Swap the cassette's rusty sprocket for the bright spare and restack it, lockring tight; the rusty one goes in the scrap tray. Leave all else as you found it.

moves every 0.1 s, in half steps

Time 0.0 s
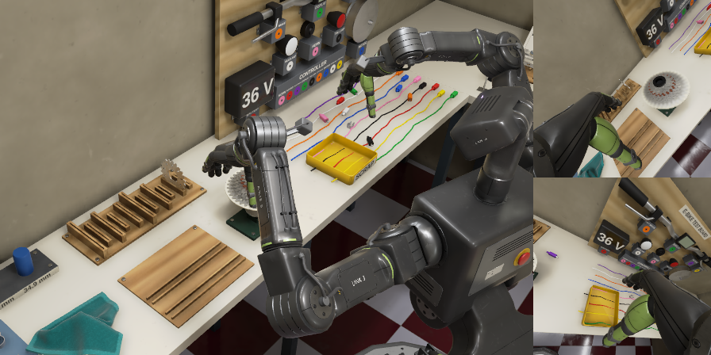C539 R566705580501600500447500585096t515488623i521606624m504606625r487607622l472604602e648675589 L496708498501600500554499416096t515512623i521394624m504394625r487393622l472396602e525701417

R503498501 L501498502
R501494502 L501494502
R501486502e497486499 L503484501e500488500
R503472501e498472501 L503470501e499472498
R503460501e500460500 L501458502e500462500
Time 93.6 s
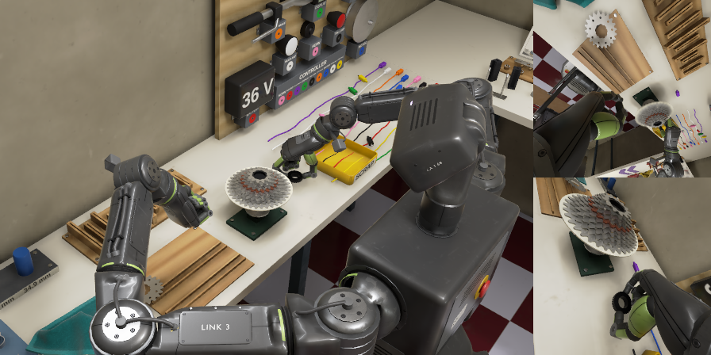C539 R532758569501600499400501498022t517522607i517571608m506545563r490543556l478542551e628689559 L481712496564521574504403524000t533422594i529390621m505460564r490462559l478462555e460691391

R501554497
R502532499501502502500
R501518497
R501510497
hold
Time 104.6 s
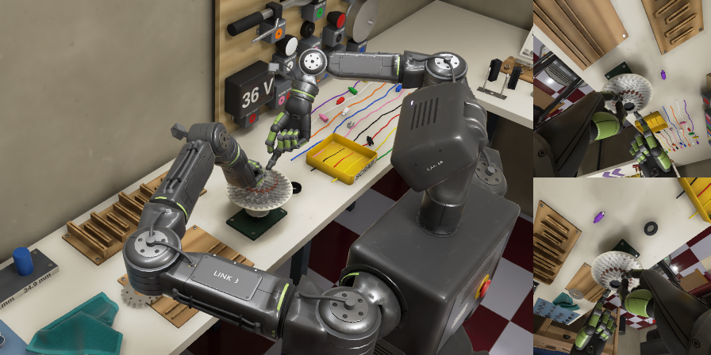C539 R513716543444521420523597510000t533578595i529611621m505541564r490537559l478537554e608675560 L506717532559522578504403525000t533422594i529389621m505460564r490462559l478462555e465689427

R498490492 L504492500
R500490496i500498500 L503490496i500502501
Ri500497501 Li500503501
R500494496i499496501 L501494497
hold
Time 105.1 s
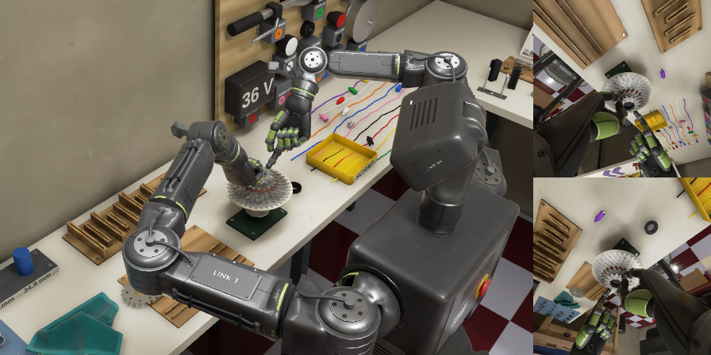C539 R513715543445521419522597510000t533578595i529611620m505541564r490537559l478537554e609675560 L506716532559522578503403525000t533422594i529389621m505460564r490462559l478462555e465689427

Li500504501
Ri500496502
hold
R500494496 L502494499i499504502
R500490496i500495502 L502490499
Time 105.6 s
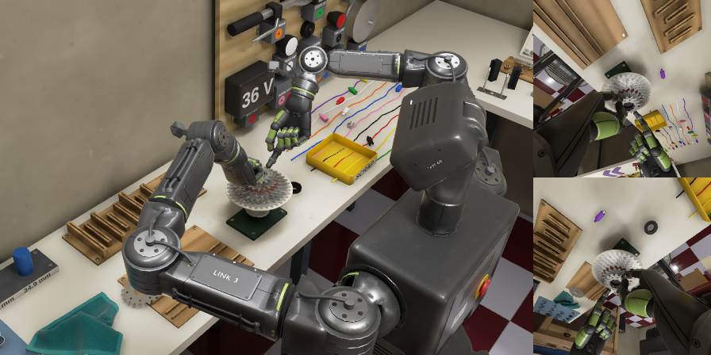C539 R513715543445521419522597510000t533578595i529611621m505541564r490537559l478537554e609674560 L506716532559522578503403525000t533422594i529389621m505460564r490462559l478462555e465689427

R499488494 L504488498
R499488494i499495502 L504488498
hold
hold
hold
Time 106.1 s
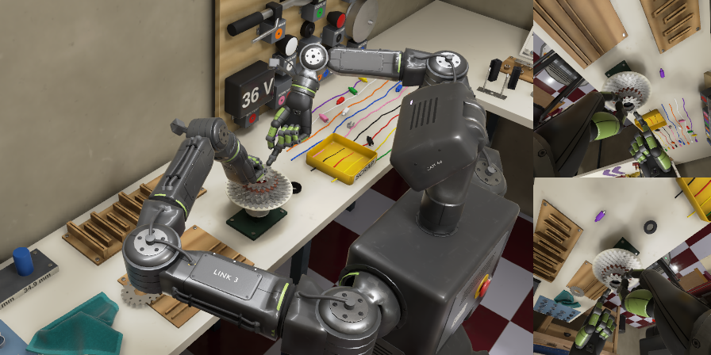C539 R513713543445521419522597510000t533578595i529610621m505541564r490537559l478537554e609674560 L506715532559522578503403525000t533422594i529389621m505460564r490462559l478462555e465688427

R491494487 L495494491
R483490477e487490498 L488490481
R475488466e480488497 L480488470
R468488456e473488496 L471488461
R461492448498502501500 L464492453i500505501
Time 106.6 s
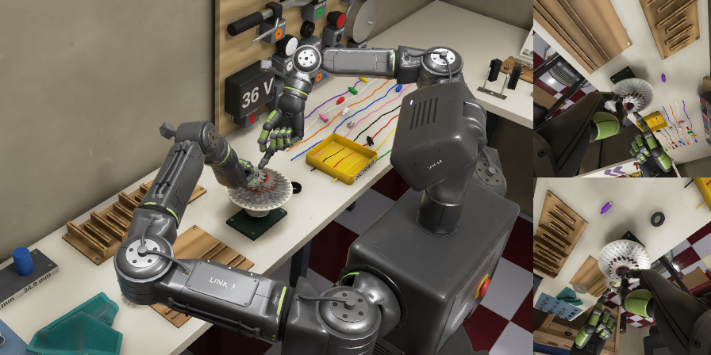C539 R507711537444521420522597510000t533578595i529610621m505541564r490537559l478537554e605671559 L501713525559522578503403525000t533422594i529389621m505460564r490462559l478462555e463688421

R459494443 L460494449502502499500
R458496441498502501500 L459496447502504499500i500505501
R457498439 L459496447e490502447
R457498439498502501500 L461498446502504499500
R457498439498504501500 L461498446i500505502
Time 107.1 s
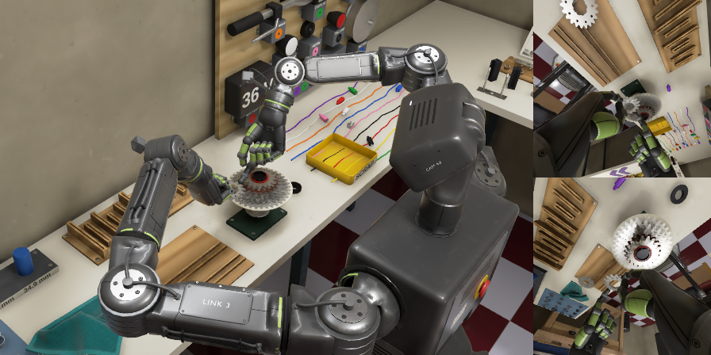C539 R496711522443521421523597509000t533578595i529610621m505541564r490537559l478537554e595669557 L489712511561522576504403525000t533422594i529390621m505460564r490462559l478462555e460689407

R458498441 L459498447
R458498441499502503500i500496501e452506491 L459498447502504499500
R456498442499502503500 L459498447
R456498442498502501500 L460498449i499504502
R458498441498502501500 L461498448502502499500
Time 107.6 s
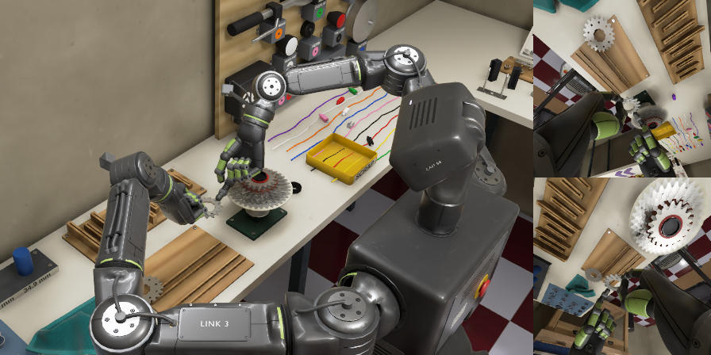C539 R485711509441521422523597509000t533578595i529610621m505541564r490537559l478537554e583669554 L478712498562522575504403524000t533422594i529391621m505460564r490462559l478462555e460691393

R459500443498504501500 L461500448502504499500
R459508443 L461508448
R461518446e451502476 L463518451
R464530453497502504500 L468532460502504499500i499504501
R472542460 L474544468
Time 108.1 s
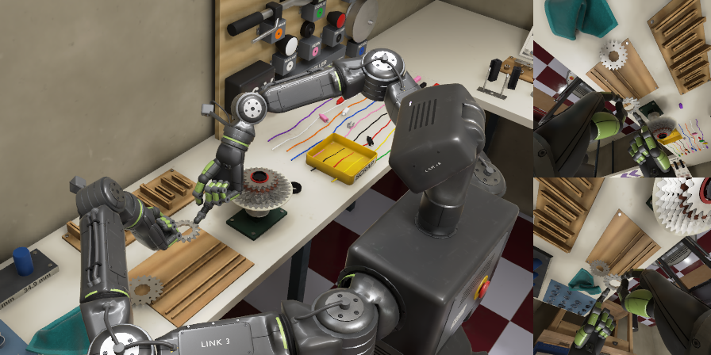C539 R474717494440521423523597508000t533578595i529610621m505541564r490537559l478537554e571668548 L466718483564521574505403524000t533422594i528390621m505460564r490462559l478462555e461694383

R482554474498502501500i499495502 L484554479
R489562483 L494562488e504518487
R495566491 L499566494i500504501
R500564496 L504566500
R501562497 L505562502
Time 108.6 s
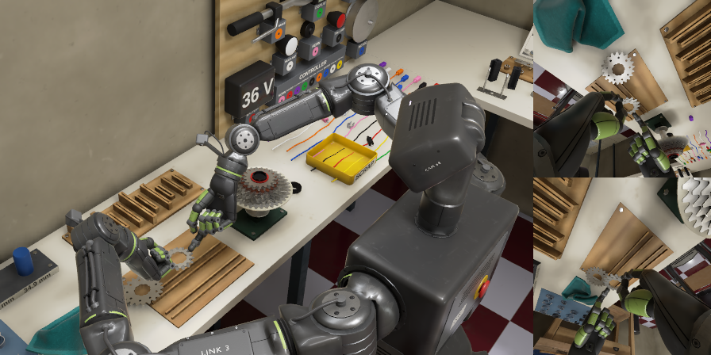C539 R471733491439521424524597508000t533578595i529610621m505541564r490537559l478537554e565677547 L464734480564521574505403524000t533422594i528390621m505460564r490462559l478462555e462699379

R501556497e487534498 L505556502
R501544497e489526497 L505544502
R501532497 L506532503
R501524497 L506524503i500505502
R501518497 L506518503
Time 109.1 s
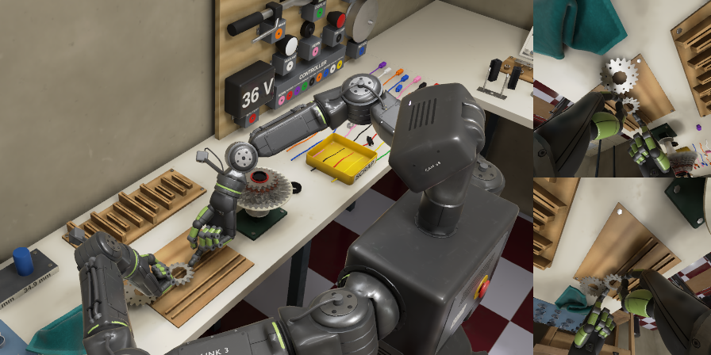C539 R471744491439522424524597508000t533578595i529610621m505541564r490537559l478537554e563683547 L464746480564521574505403524000t533422594i529390621m505460564r490462559l478462555e463704379

R501512497 L506512503
R501506497 L506508503
R501504497 L505504502
R502502499 L505502502
R504500500 L503500501
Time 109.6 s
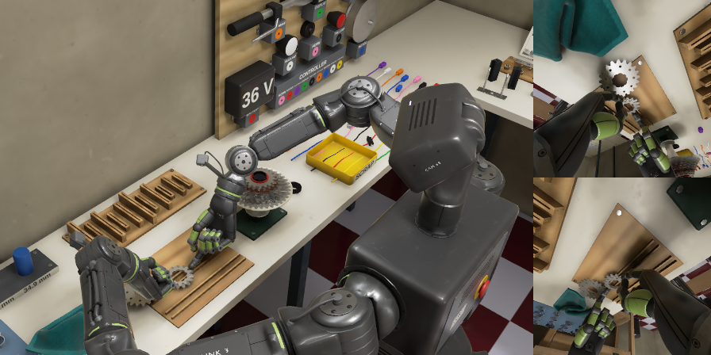C539 R471747491439522424524597509000t533578595i529609622m505541564r490537559l478537554e563685547 L464748480564521574505403524000t533422594i529391622m505460564r490462559l478462555e463705380

R505500502 L501498497
R506498503i500497501 Li500503501
R506496503 L500496496
R506490503i500500501 L500490496i500501500
R505486504i500501500 L501486497i500499500
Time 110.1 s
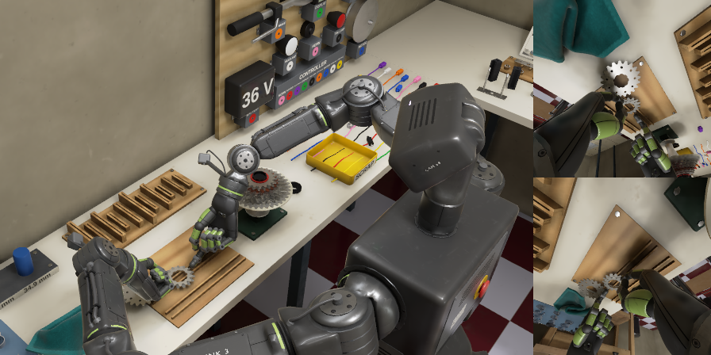C539 R472746492439521423523597508000t533578595i529607623m505541564r490537559l478537554e564685547 L463747479564520574504403523000t533422594i529394623m505460564r490462559l478462555e463705379

R504484503i500502499 L502484499i500497499
R503486501i500502499 L503486501i500497499
Ri500502499 Li500498499
hold
Li500499500
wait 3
R503498501
R504498503 L504498503
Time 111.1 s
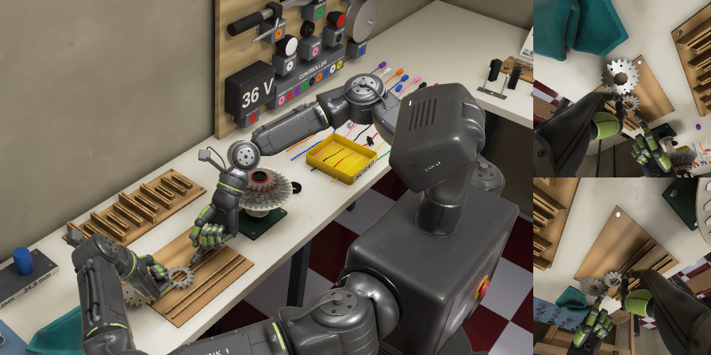C539 R472744492439521423523597508000t533578595i529610622m505541564r490537559l478537554e565684548 L463745479564520574504403523000t533422594i529390622m505460564r490462559l478462555e463704379

hold
hold
R504498500
hold
R503486501 L504486500
R503468501 L502468499
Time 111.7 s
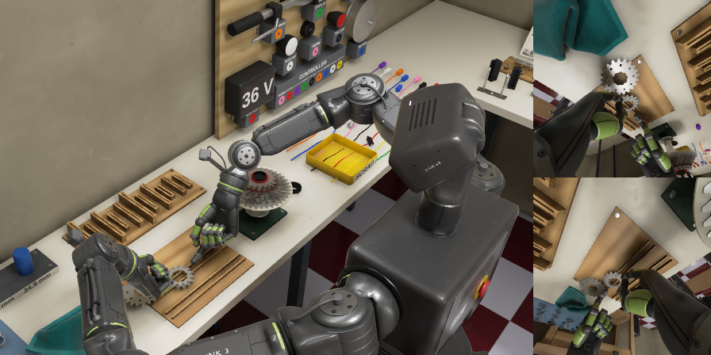C539 R472743492439521423523597508000t533578595i529610622m505541564r490537559l478537554e565683548 L463745480564520574504403523000t533422594i529390622m505460564r490462559l478462555e463704379

R504444503 L502444499
R505424502e511454499 L502422499
R508410507 L505410502
R515406515 L512404510e493460513
R526414532500498500500 L525412525
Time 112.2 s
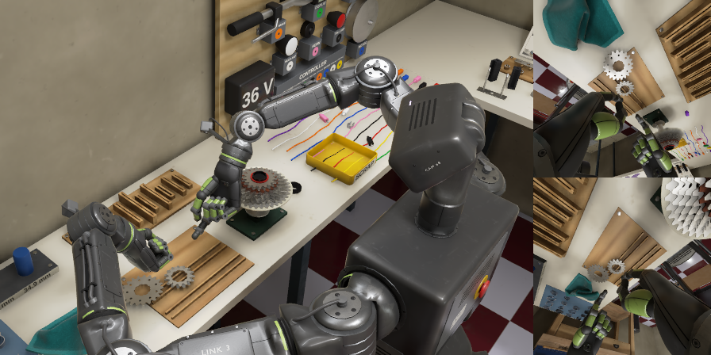C539 R474723494439521424523597508000t533578595i529610622m505541564r490537559l478537554e569672548 L464724480564520574504403523000t533422594i529390622m505460564r490462559l478462555e462696379

R539428549500496500500 L538426543500498500500
R550448562 L553448558500496500500
R558470571499496503500e561500527 L561472570500496500500
R560486575499494503500e562504524 L565486572500496500500
R562496576500494500500e561512522 L565494572500496500500
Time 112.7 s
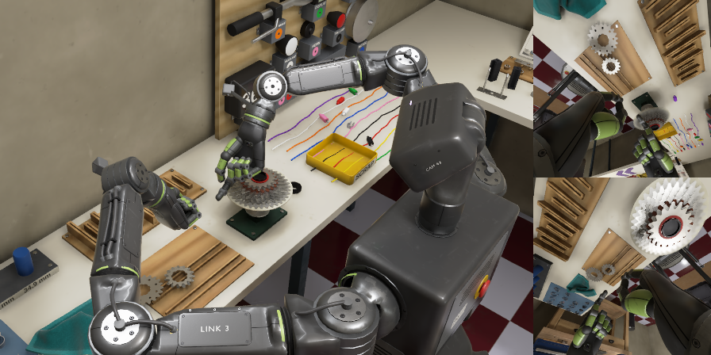C539 R485711509441520422522597508000t533578595i529610622m505541564r490537559l478537554e586669555 L475713495562521575504403524000t533422594i529390622m505460564r490462559l478462555e460691392

R562498576 L565498572502494499500
R562498576500496500500 L568498573
R561498574500494500500 L568498573500496500500
R560500577500494500500 L566498574500494500500
R560500575500496500500e541508505 L562498571500494500500e514486574
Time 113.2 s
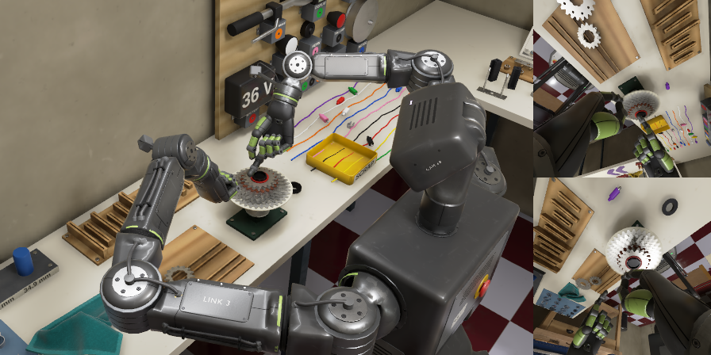C539 R504711532445520419522597509000t533578595i529610622m505541564r490537559l478537554e601674559 L495713517559521578502403524000t533422594i529390622m505460564r490462559l478462555e461690411

R558500571500496500500 L560498568500496500500e518484574
R548506556 L551506555500496500500
R529520534502498499500 L531520533
R512522514502498499500 L514522513
L502510499
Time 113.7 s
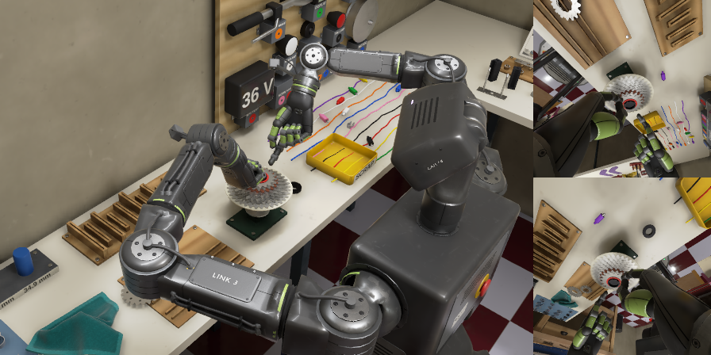C539 R515715546447520418522597510000t533578595i529610622m505541564r490537559l478537554e608677560 L506716531557521580502403524000t533422594i529390622m505460564r490462559l478462555e464689425

R500498496
hold
hold
L502498499
hold
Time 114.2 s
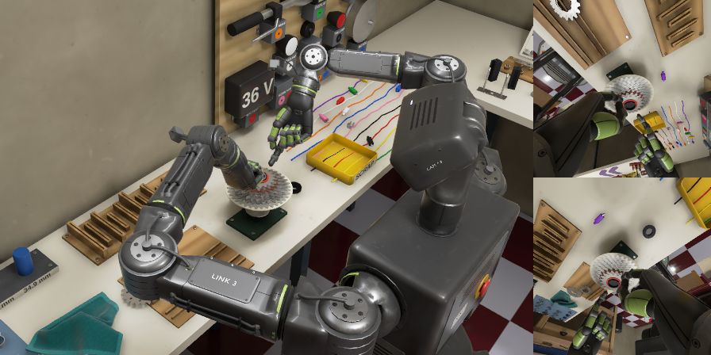C539 R515715546447520418522597510000t533578595i529610622m505541564r490537559l478537554e609677560 L506716530557521580502403524000t533422594i529390622m505460564r490462559l478462555e464689425

R497498495
hold
hold
hold
R498504496 L501504497
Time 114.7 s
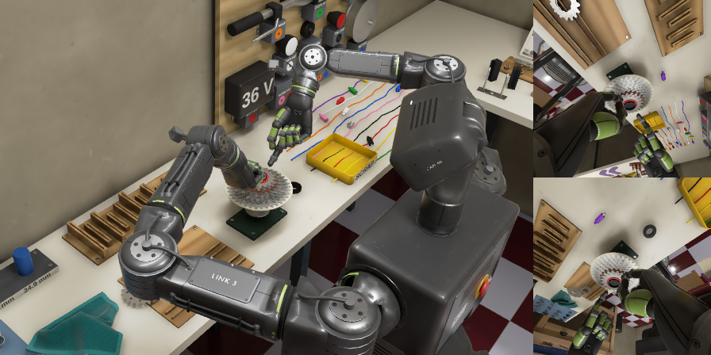C539 R514715546447520418522597510000t533578595i529610622m505541564r490537559l478537554e608677560 L505716531557521580502403524000t533422594i529390622m505460564r490462559l478462555e464689425

R497510495 L501508497
R499510494 L501510497
R500508496 L501508497
R499504494 L502504499
R498500492 L503500501
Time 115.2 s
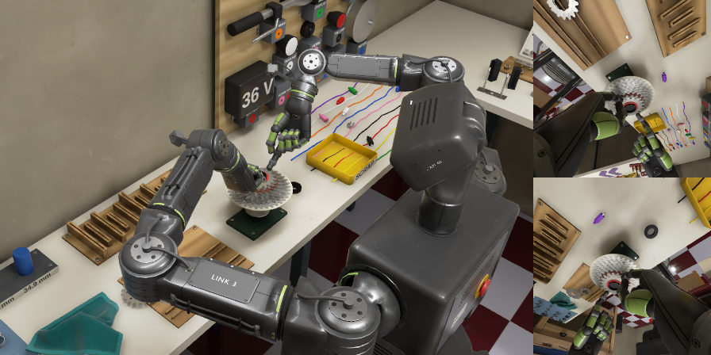C539 R514718545447520418522597510000t533578595i529609622m505541564r490537559l478537554e608678560 L506719531557521580502403524000t533422594i529390622m505460564r490462559l478462555e464690425

R497498490 L504498503
R495498491 L505498504
R494498489 L505498506
R494498489
R494496489 L506498503i500501500
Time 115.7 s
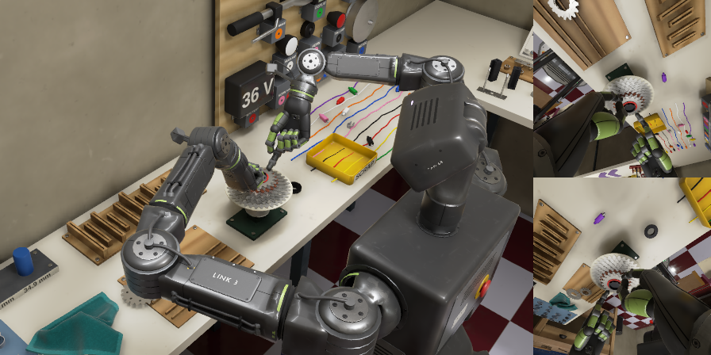C539 R513717545447522418522597511000t533578595i528611621m505541564r490537559l478537554e607677560 L506719532556523580503403525000t533422594i528389621m505460564r490462559l478462555e465690426

R497494490 L506494503
R498492492 L504492500
R499490494i501498501 L502490499i501502501
Ri500497501 Li501503501
Li501504501
